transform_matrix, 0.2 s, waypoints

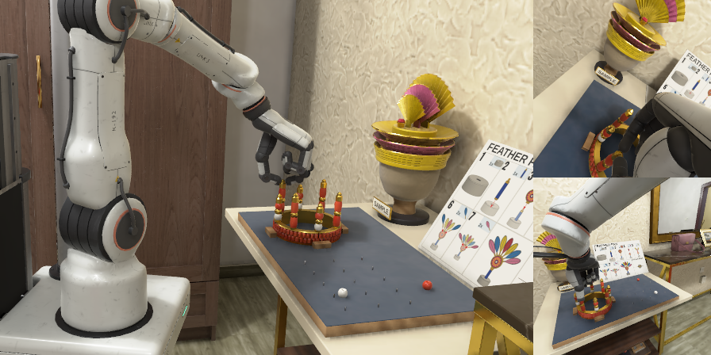R 361 401 124, 0 1 -100, 97 25 0, 2, tips 25 49 155, 26 80 157, 9 64 99, -14 59 88, -31 58 79. Camera 378 -963 527, -4 96 -27, 100 6 6
matrix: -0.250 0.968 -0.003 0.361 0.968 0.250 0.010 0.401 0.010 -0.001 -1.000 0.124; gripper: 0.002; thumb: 0.025 0.049 0.155; index: 0.026 0.080 0.157; middle: 0.009 0.064 0.099; ring: -0.014 0.059 0.088; little: -0.031 0.058 0.079

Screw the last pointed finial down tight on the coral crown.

matrix: -0.250 0.968 -0.003 0.361 0.968 0.250 0.009 0.401 0.009 -0.001 -1.000 0.124; gripper: 0.007; thumb: 0.020 0.046 0.155; index: 0.031 0.083 0.157; middle: 0.009 0.064 0.098
